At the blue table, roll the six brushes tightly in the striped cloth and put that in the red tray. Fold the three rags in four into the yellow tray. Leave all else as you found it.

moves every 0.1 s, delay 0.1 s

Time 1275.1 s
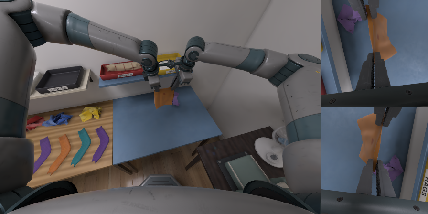C552 R515610372476594524478471593009e609554325 L492610367510594532521530407003e406519329 E500552

R509459515507500501500 L510459514507500501500e512478495
R510460516507500501500 L510460515507500502500
R509462517506500501500 L509461516507499502500
R508464518506500502500 L509463518507499501500
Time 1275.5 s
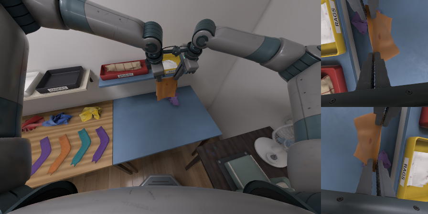C552 R519596378475591532478462590009e612547323 L495596373508591540521538410003e410510327 E500552

R508464520506500502500 L508464520506500501500
R508465524506500501500 L507465524506500501500
R507464527507500501500 L507465527507500502500e515488497
R505464533507499501500 L506465532507499502500e517489498
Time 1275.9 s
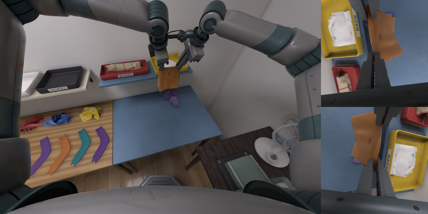C552 R522583386473588538479456587009e613542322 L499583381506588546521544413003e414505326 E500552

R505465536507499501500 L506464536507499501500e517492499
R504467540506499501500 L505467539506499501500e517497501
R502470542506500502500 L503470541506500501500e517501503
R500476543505500502500 L501476542506500501500e517504505
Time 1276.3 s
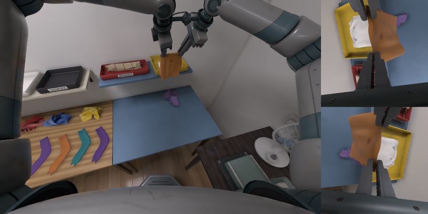C552 R524571400471585544479449583009e611538323 L501571394504585553520551416003e420501325 E500552

R499482542505500501500 L499482542506500501500e517508507
R497489542505500501500 L497489543506500501500e516512508
R495493543505500501500 L496493543505500501500e517515509
R494496545505501501500 L494496545504500501500e518519511
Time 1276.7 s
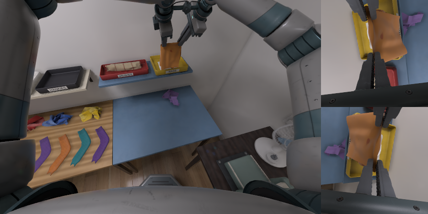C552 R524565416469582549479444580009e604536326 L501565410503582558519556420003e426502326 E500552

R493497547504501500500 L494496547504500500500e520520511
R492498546504500500500 L493497546504500500500
R492498543504500500500 L493497543504500500500
R493498535 L493498535504500501500
